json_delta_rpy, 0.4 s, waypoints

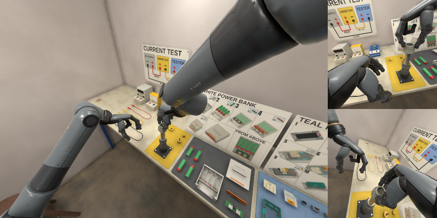R 491 30 209, -4 19 -98, 92 39 4, 26, tips 17 20 124, 25 63 125, 6 63 124, -13 41 61. L 484 175 149, -20 -42 -89, -91 41 2, 60, tips 17 -8 124, 27 -85 125, 6 -85 125, -13 -40 66. Base. Head 3 38. Camera 136 5 574, 79 4 -61, 5 -100 0

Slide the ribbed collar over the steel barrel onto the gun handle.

{"right": {"position": {"x": 0.0, "y": 0.2, "z": -21.7}, "rotation": {"roll": 0.1, "pitch": 0.2, "yaw": 0.0}, "grip": 0.12, "thumb": {"thumb_x": 0.5, "thumb_y": 5.5, "thumb_z": -1.5}, "index": {"index_x": 0.0, "index_y": -3.2, "index_z": -0.9}, "middle": {"middle_x": 0.0, "middle_y": -2.9, "middle_z": -0.7}, "ring": {"ring_x": 0.0, "ring_y": 0.0, "ring_z": -0.6}}, "left": {"position": {"x": -0.2, "y": 0.2, "z": 0.1}, "rotation": {"roll": 0.0, "pitch": -0.3, "yaw": 0.8}, "grip": 0.61, "thumb": {"thumb_x": 0.1, "thumb_y": 0.2, "thumb_z": 0.0}, "index": {"index_x": 0.3, "index_y": -0.7, "index_z": 0.0}, "middle": {"middle_x": 0.0, "middle_y": -0.2, "middle_z": 0.0}, "ring": {"ring_x": 0.2, "ring_y": 0.2, "ring_z": 0.6}}, "base": {"forward": 0.1, "left": 0.0, "turn_left": 0.0}, "head": {"pan": 0.7, "tilt": -0.1}}
